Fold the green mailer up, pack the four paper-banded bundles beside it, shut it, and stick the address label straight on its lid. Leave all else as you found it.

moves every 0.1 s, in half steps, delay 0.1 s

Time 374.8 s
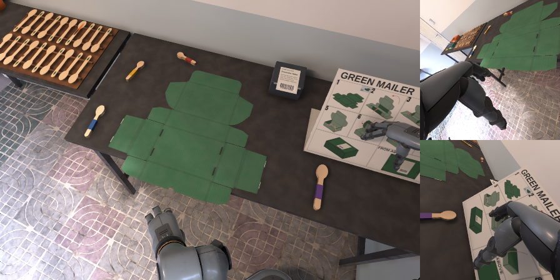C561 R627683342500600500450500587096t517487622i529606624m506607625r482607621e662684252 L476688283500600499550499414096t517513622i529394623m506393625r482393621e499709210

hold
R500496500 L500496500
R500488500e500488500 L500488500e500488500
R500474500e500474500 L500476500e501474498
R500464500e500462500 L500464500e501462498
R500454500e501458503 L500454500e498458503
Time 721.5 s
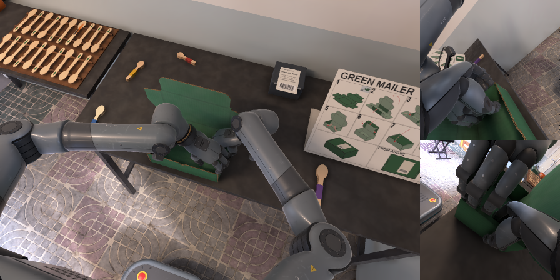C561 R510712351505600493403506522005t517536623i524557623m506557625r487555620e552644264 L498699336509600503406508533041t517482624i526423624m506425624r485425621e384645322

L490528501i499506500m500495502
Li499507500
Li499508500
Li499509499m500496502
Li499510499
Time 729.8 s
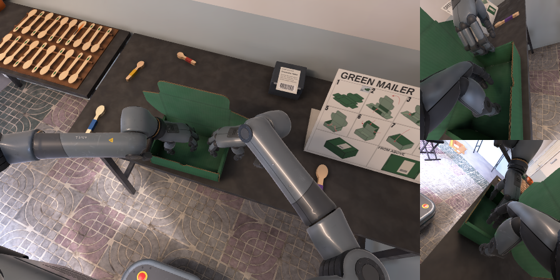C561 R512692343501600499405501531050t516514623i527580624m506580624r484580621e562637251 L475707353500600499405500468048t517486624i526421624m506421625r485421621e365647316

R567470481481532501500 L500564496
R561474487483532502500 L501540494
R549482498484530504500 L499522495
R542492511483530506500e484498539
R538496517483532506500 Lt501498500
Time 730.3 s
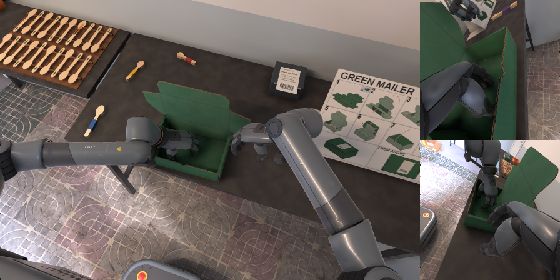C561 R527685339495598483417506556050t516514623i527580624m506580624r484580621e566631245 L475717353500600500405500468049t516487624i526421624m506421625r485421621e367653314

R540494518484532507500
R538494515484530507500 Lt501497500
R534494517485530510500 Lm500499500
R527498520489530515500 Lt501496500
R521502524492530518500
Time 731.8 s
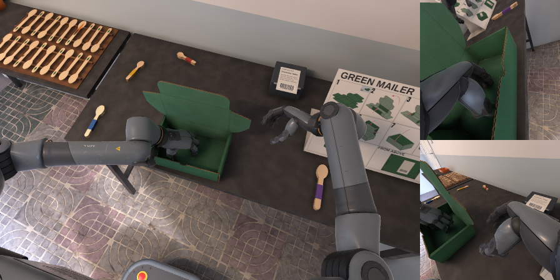C561 R544682359433573485485507599050t516514623i527580624m506580624r484580621e562636251 L475717353500600500405500468050t516487623i526421625m506421624r485421621e367653314

R498506524505528519500 Lt502493500i500500499
R495504525507528520500
R493506524509530521500
R493506524509530521500
R493504524507530520500 Lt502493500
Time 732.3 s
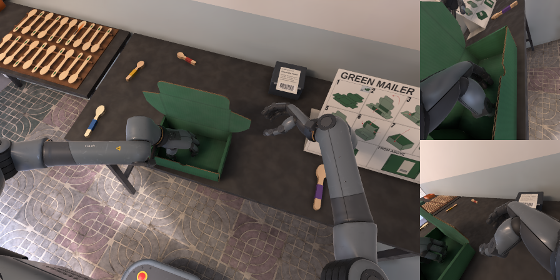C561 R543683366420560506509502600050t516514623i527580624m506580624r484580621e563639248 L475717353499600500405499468049t517486623i526421624m506421624r485421621e367653314

R493504519506524517500
R497504510504514509500
R501502503 Li500501500
R504500498 Li500501501m500501500
hold
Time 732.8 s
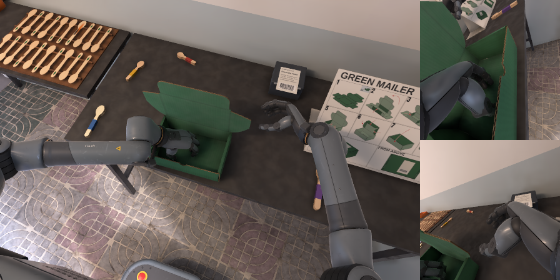C561 R541683370417551519523500597050t516514623i527580624m506580624r484580621e563642245 L475717353499600500405499468049t517486623i526421624m506421624r485421621e367653314

R490502501503500499500 L499520495
R459500507510500499500
R437500505514500499500e480520527 L499518495
R439502490514500499500e487516515 Lt502492500
R451504469510500499500
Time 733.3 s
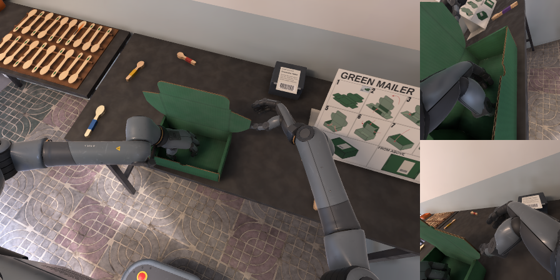C561 R532682371417551523522493597050t516514623i527580624m506580624r484580621e563643244 L475717353500600500405500468048t517486624i526421625m506421624r485421621e367653314

R461508452t501500500
R462508450
R456508461
R445506475t501496500 Li500499500
R434504499t502493501 Lt501492500
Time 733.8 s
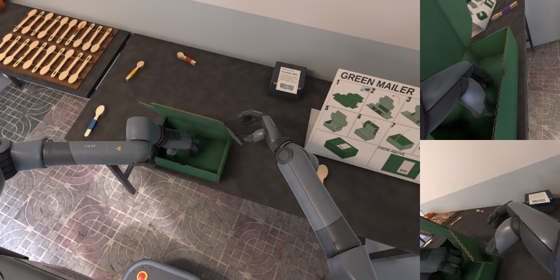C561 R521683361417551525523489597043t516521622i527580624m506580624r484580621e566640235 L475717353500600500405499468048t517486624i526422625m506421624r485421621e367653314

R429504519499498502500t502489501 L496518500
R434502534t502487501e473502579 L496518500t500491499
R455500534t500489501
R477502519501500498500 Li500499499
hold
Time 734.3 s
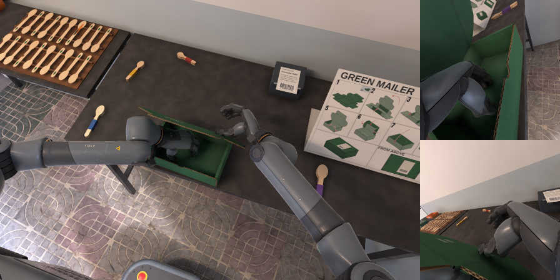C561 R507683367416550523521490597052t518511624i527580624m506580624r484580621e565635245 L475717352500600499405499468048t518485624i526421625m506421624r485421621e367653314

Rt499497500 Lt498493499
hold
R504502505496504500500t498498499 L498512499501500498500m500499500
R526498519486510504500 L497496498i500501501e515492511
R553494528482514503500 L506484497501504498500t498494500e521486516
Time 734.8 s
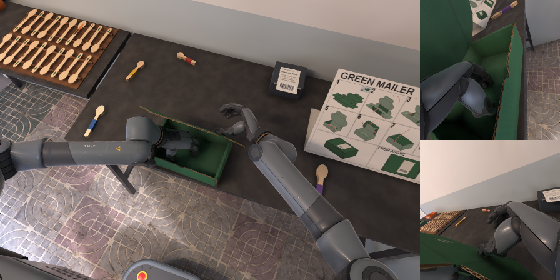C561 R508683368417550524523492597053t518511624i527580624m506580624r484580621e565634246 L475717353499600499405499468046t518483623i527420624m506421624r485421621e367653314

R574494515489510503500t498500500 L531484490501516498500t499501500e542486524
R585494493497504501500t500503500 L544494484501524498500t500506501
R587500474t500504500 L544502484502526501500
R585498468 L535510488502522501500t501504500
R582500462 L516520493500514500500
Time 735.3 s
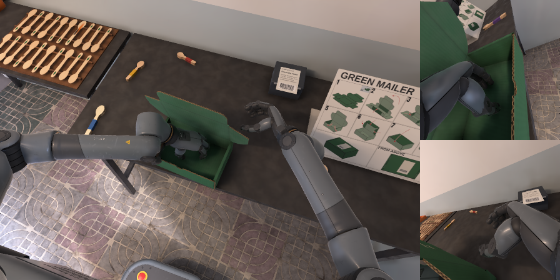C561 R529683369417550525529500596051t516512623i527580624m506580624r484580621e565636242 L483715351499600500401499484047t516484624i526421625m506421624r485421621e373650318

R567498465 L499524497500512500500t500501500
R535498479e490512522 L496514500500516500500
Re486510536 L494514503500522500500
L494514506500524500500t498501500
L493514508500524500500t496501500
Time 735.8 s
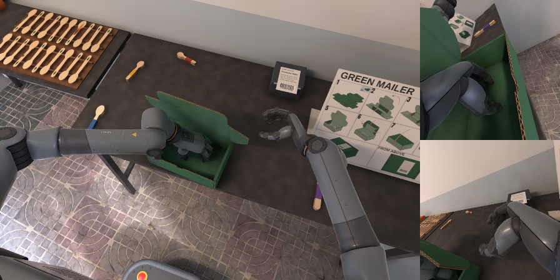C561 R541682363417550525529500596050t516513623i527580624m506580624r484580621e567638236 L485717351500600500400500500047t520484624i526421625m506421624r485421621e377648320

L492514507500524500500t495502500
L492514507500526500500t494502500
L491514508500526500500
L492514507502520501500t494503500i500501499
L494514503502512501500
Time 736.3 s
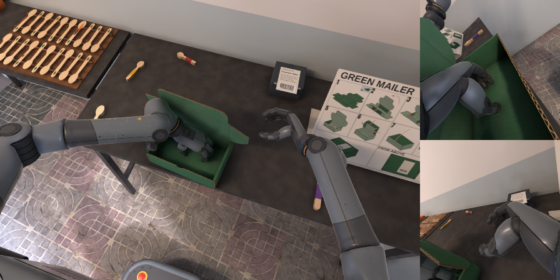C561 R541682363417550525529500596050t516513623i527580624m506580624r484580621e567638236 L484717353500600499403500523047t518484623i527420625m506421624r485421621e381646321

L494514503500504500500t495503500
Lt495503500
Lt496503500
L494512499t497504501i500500501
hold
R502502501 Lt498504500
L493514500t499504500
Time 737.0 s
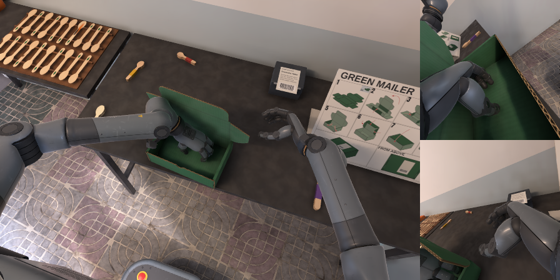C561 R541682363417550525529500596050t516513623i527580624m506580624r484580621e567638236 L484717353500600500403500526047t515485624i526421625m506421624r485421621e383646322

hold
hold
R486504488512504495500 L493518500t500504500
R471504479524508491500 L493522500
R461504480524508491500 L491524499i500499499
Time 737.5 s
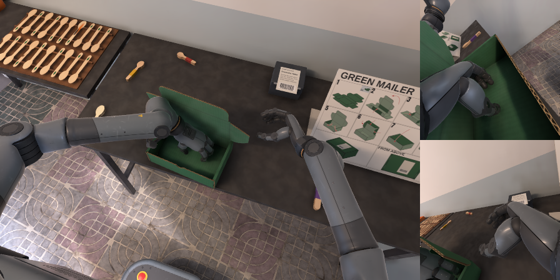C561 R538683362420550531531490595050t516513623i527580624m506580624r484580621e567639232 L485717353500600500403500526048t516486623i526422625m506421624r485421621e383646322

R457506487517506494500
R461508484509504496500 Lt500504501
R465510477503502499500
R469508470 Lt500504501i500500501
R471510470
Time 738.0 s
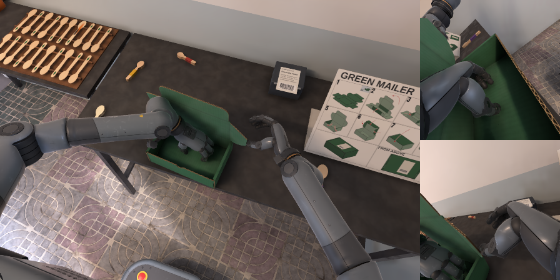C561 R528684357422550538534482592049t516515623i527580624m506580624r484580621e568637228 L485717354499600500403499526048t517485624i527421624m506421624r485421621e383646322

R481508480
Rt501496500
Rt501495501
Rt501494501
R494502499t501493501
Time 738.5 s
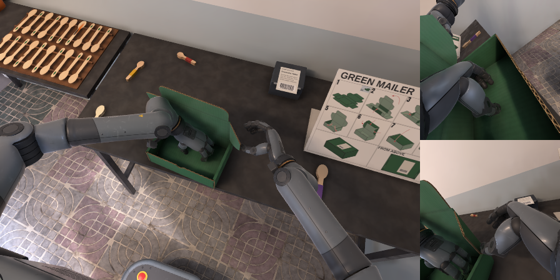C561 R525685354422550538534482592047t517517623i527580624m506580624r484580621e569634226 L485717354500600500403500526048t517486624i526421625m506421624r485421621e383646322

R471502490
R446500485497500501500t500493500
R437498498 Lt500504500
R438498520t501495500 Li500499500
R445500540
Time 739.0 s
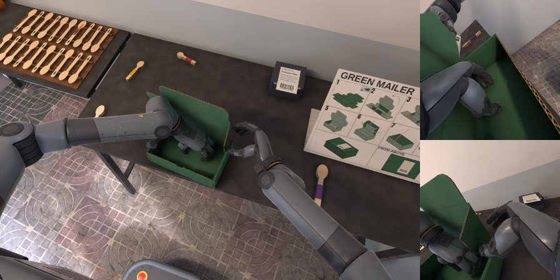C561 R515684353422550538534483593053t516511624i527580624m506580624r484580621e570624232 L485717354500600500403500526048t517486624i526421625m506421624r485421621e383646322

R460498546
R478498531t501501500
R491500511500502500500t501503500
Rt501504500
Rt501505500
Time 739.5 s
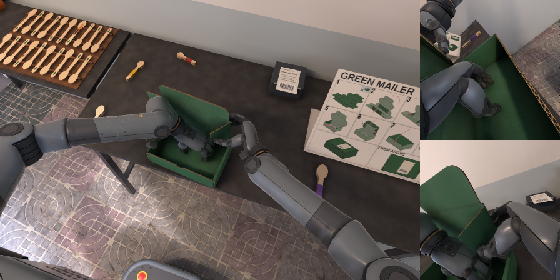C561 R508684360422550538534483593055t517509624i527580624m506580624r484580621e567620244 L485717354500600500403500526048t517486623i526421625m506421624r485421621e383646322

hold
Rt501504500
Rt501504500
Rt500501500i500495500m500495500r500495500
R496502502t500499500
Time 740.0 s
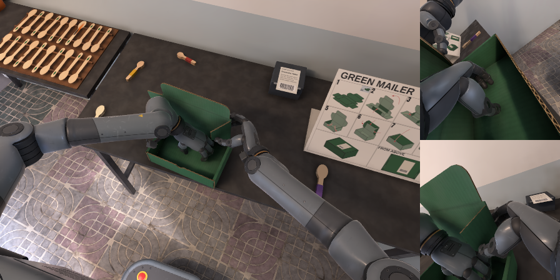C561 R508684360422550538534483593051t517512624i527580624m506580624r484580621e567619244 L485717354500600500403500526048t517486623i526421625m506421624r485421621e383646322

R495504504t500499500i500495500m500495500r500495500
R493504505i500496500m500495500r500495500
R491504504497500501500i500496500m500496500r500495500 Li500499500
R491504504i500496500m500496500r500495500
R491504504i500496500m500496500r500495500
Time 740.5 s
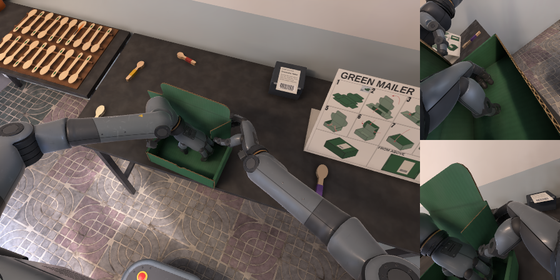C561 R507684360422550537534484593045t516511623i526572624m506572624r485572621e566619245 L485717354500600500403500526048t517486623i526421625m506421624r485421621e383646322

R489504503500498500500i500496500m500496500r500495500
R491504504i500496500m500496500r500495500
R494504503i500496500m500496500r500495500
Ri500496500m500496500r500495500
Ri500496500m500496500r500495500
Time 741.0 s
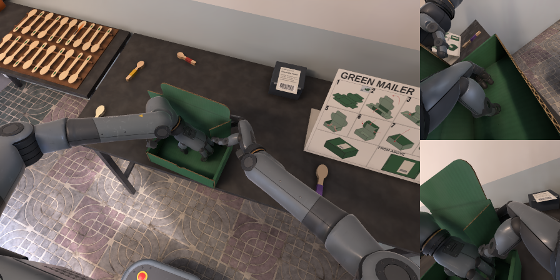C561 R505684361421550536533484593039t516511623i525566624m506566624r486564621e566619247 L485717354500600500403500526048t517486623i526421624m506421624r485421621e383646322

Ri500496500m500496500r500495500
Ri500496500m500496500r500495500 Lt500504501
Ri500496500m500495500r500494500
Ri500496500m500495500r500499500
Ri500496500m500495500
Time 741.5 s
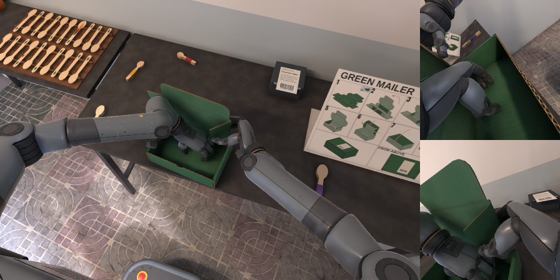C561 R505684361421550537533484593033t516510624i525560624m506559625r487557622e566619247 L485717354500600500403500526048t517485624i526421625m506421624r485421621e383646322

Ri500496500m500501500
Rt501514499i500497499m500498499r500498499
R497502501497500501500t502530495i499490496m500494497r500496498
Rt504541489i499482491m500489495r500495498
R497502501500500500500t504535489i498480490m500488494r501493497
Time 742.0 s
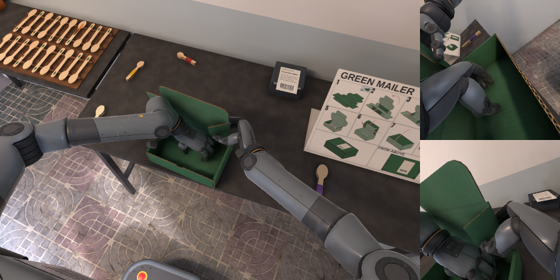C561 R505684361421550536533485593013t517526622i524555624m506556624r487556620e566619247 L485717354500600500403499526048t517485624i526421625m506421624r485421621e383646322

Rt502524491i498479490m500485494r500497499
Rt502524491i498477490m500484494
Rt503525490i498476489m500484493 Li500500501
Rt503526489i498476488m500484492
Lt500505500
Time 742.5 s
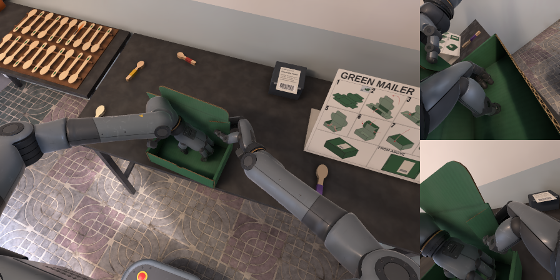C561 R505684361422550537534484593002t517533621i524552624m506552624r487553619e566619247 L485717354500600500403500526048t517485624i526421625m506421624r485421621e383646322

Rt501514495i499488495m500492496
R494506494t500501500i500501500m500501500r500501500 Lt500504500i500499500
R493506492t500499500i500501500
R492506491t500498500i500501499m500501499r500502500 Li500498500
R492506491t500498500i500500499m500501499r500502500
R492506491t500498500i500500499m500501499r500502500 Lt500503500i500498500
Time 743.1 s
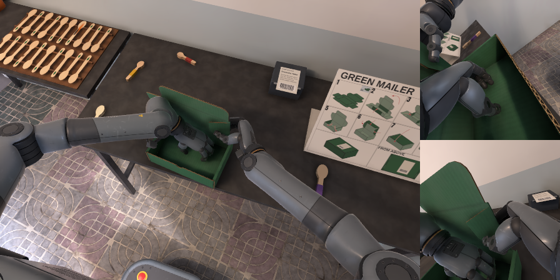C561 R505684361422550537534484593009t517530622i524556625m506556626r487555620e566618247 L485717354500600500403500526049t517486624i526422625m506421624r485421621e383646322

R492506491t500491500i501510499m500509498r499509500
R492504491t500484501i502517499m500514498r499516500
R501504491t501477501i502523498m500520498r498522500 Li500498500
R518502492t501478500i502518499m500521499
R529502489t501484499i501507500m500510500r499508500
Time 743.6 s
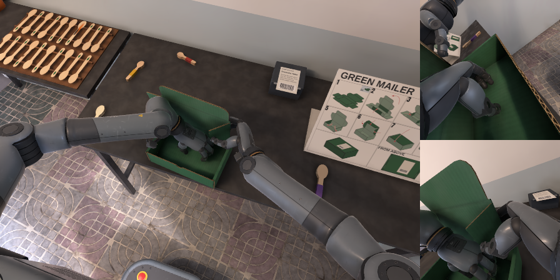C561 R504684358421550536533484593043t517514623i526575624m506572624r485573620e566618246 L485717354500600500403500526048t517485623i526421625m506421624r485421621e383646322

R532502484t500491499i500499501m500501501
R531502479t500504501r500499501
R531504474t500509501
R532504472t500509501 Li500499500
R539504472t500506500
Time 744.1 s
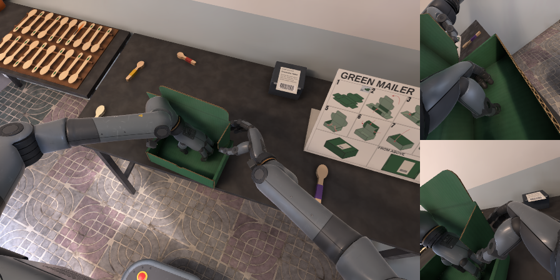C561 R513685353422550536533485593061t517503623i527580624m506581624r484580621e569621236 L485717354500600500403500526048t517485623i527421625m506421624r485421621e383646322

R535504479t499505500
R518504489t499505500
Rt500505500 Lt499504501
Li500499500
hold
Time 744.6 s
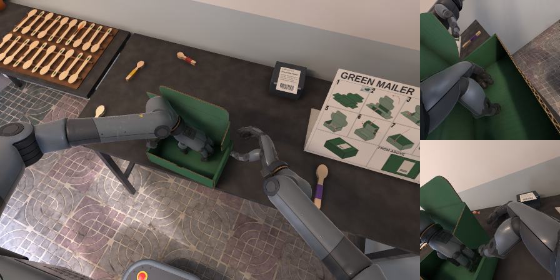C561 R520685349422550537533485593052t517512623i527580624m506580624r484580621e570627226 L485717354500600500403500526048t517486623i526421624m506421624r485421621e383646322

R499502502
R501502498498498499500t500497500i500503500m500503500r500504500 L493520496
R507500483493488492500t500493500i501507500m500507500r499507500e496518514 L494506490498492499500i500500501
R515496470487478483500e499508506 L493484484498484499500t500504501
R518492460483474481500 L482456478501474498500
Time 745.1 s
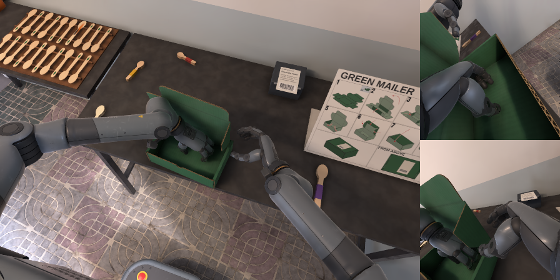C561 R520685347422553533530486594056t517511623i527583624m506583624r484584621e570626225 L485717353499600500403499524050t516486624i527420625m506421624r485421621e382646322

R520492456484474479500i500501500 L471432474501468498500t501498500i500501500e461470500
R520492454484474479500 L454424476500468500500t500497499
R519494455484472479500 L443424486500472500500t500497499
R515496462487472479500 L430442497497480501500
R508500466491474479500 L415460507494488503500t500499500
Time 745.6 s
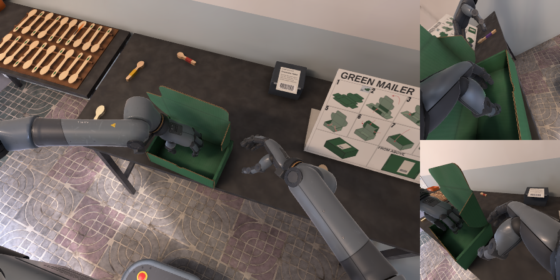C561 R526684336429570504504498600064t517507623i527587624m506587624r484587621e571620221 L475699349500600500400500497049t517486624i526421625m506421624r485421621e365637320

R497500468497472477500 L405476512493494505500
R486500471501472478500 L399484518492498507500
R480502475504472477500 L399488527487498506500
R480504475505472475500 L403488536485498505500e490482494
R480504475505472475500 L409488549481494505500e506490506
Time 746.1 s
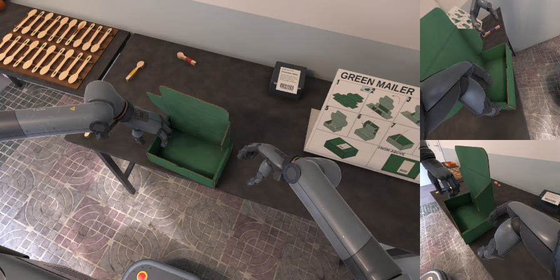C561 R525684327447583486478503598064t517507623i527587624m506587624r484587621e571617221 L451692354496600493401496491048t517485624i526421625m506421624r485421621e348628311

R482504476506472478500 L414488561477492503500
R483504474506470478500 L417488563476492502500
R480506475504472477500 L426488561476490502500
R475506476506472478500 L456492553476482498500
R468506479509472480500 L487496543479474492500
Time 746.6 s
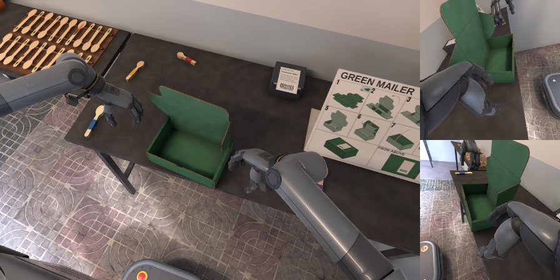C561 R520686321472594478453506588064t517507623i527587624m506587624r484587621e571616222 L428688369495596473402491485048t517485624i526421625m506421624r485421621e347625310

R456508484513472482500 L503500539480470491500
R444510489516470484500 L506500538481470489500
R438510492516470484500 L504500537481472489500
R435510493516470484500 L504500537483472490500
R435510493516472484500e489530563 L504498537483470490500
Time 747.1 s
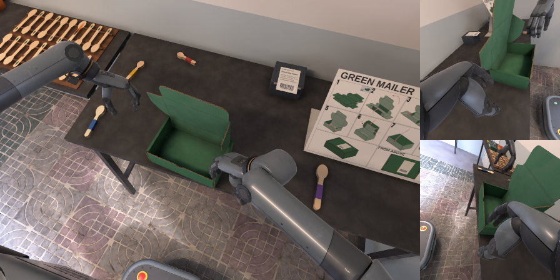C561 R508688318494599485432507573064t517507623i527587624m506587624r484587621e570619227 L428687381513588454408493462048t517485624i526421625m506421624r485421621e353629315

R435512497515476486500e486534564 L505498535481470489500e569518537
R429510524509492492500 L505498535481470489500
R423510550504508498500 L505498535483470490500
R420510562502516501500 L514500529485472487500
R424510560502516501500 L524500523488472481500
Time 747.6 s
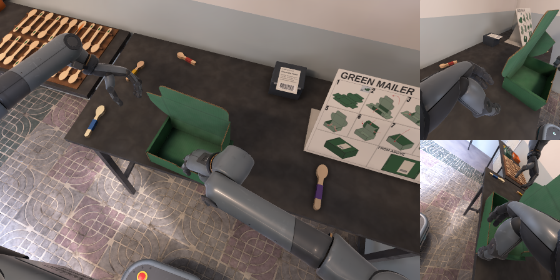C561 R490690324506600495424508565064t517507623i527587624m506587624r484587621e567628243 L430686392534577446421492439048t517485624i526421625m506421624r485421621e360632318

R452506535500512500500 L528500519490470481500
R483502509 L529500517493470480500
L532500516493470480500
R503502495502500501500 L536500514494468478500
L535502515494468478500
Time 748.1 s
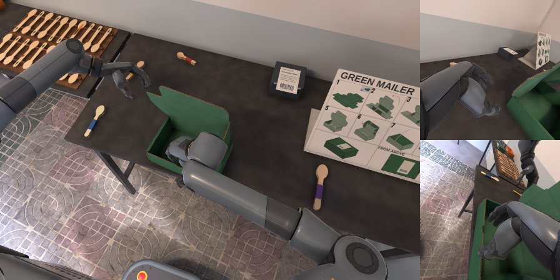C561 R479691333505600494430508571064t517507623i527587624m506587624r484587621e560634255 L439687399561562451439497421048t517485624i526421625m506421624r485421621e362637318

L530500515493472480500
L519498507495482488500
hold
L499496495503498499500
hold
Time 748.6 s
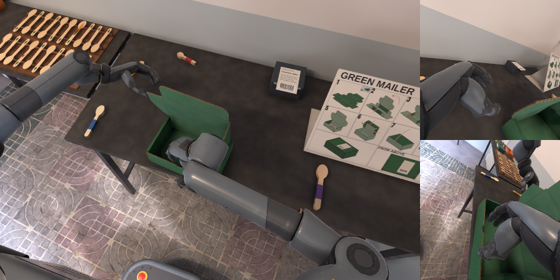C561 R479691333505600495430507571064t517507623i527587624m506587624r484587621e561634254 L446687403577551462456499410048t517485624i526421625m506421624r485421621e361641316

L498496496
hold
hold
R500500496 L501494494
R501500494
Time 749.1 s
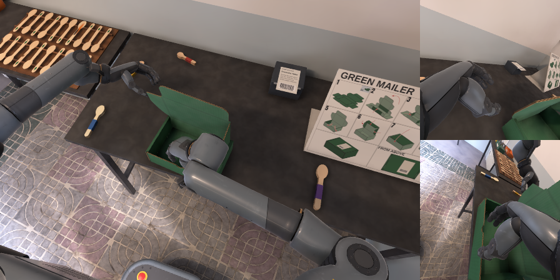C561 R479691333505600495430507571064t517507623i527587624m506587624r484587621e561634254 L446687403577551462456500410048t517485624i526421625m506421624r485421621e361641316

hold
hold
hold
R503506532493490492500
R504512565487482483500
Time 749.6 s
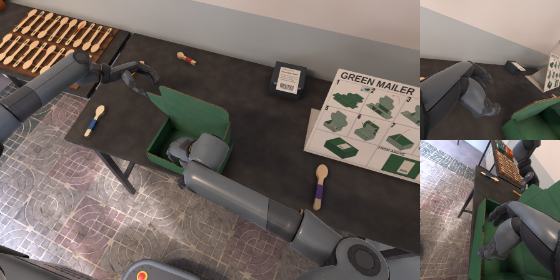C561 R480691333506600494429508570064t517507623i527587624m506587624r484587621e561634254 L446687403577551462456500410048t517485624i526421625m506421624r485421621e361641316

R501540570487484483500
R499574557489490487500e430522573
R503582539493492492500e439528555
R506570526499494495500
R505556512
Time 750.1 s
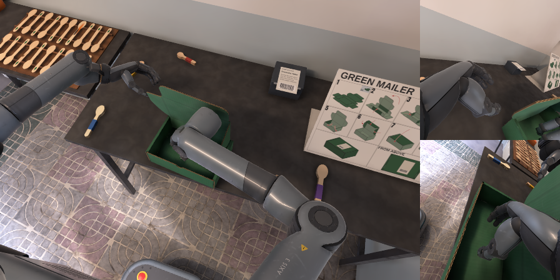C561 R481706350519597485423524559064t517507623i527587624m506587624r484587621e548635271 L446687403577551462456500410048t517485624i526421625m506421624r485421621e361641316

R502542504
R501522498
R502508497 L499496495
hold
hold
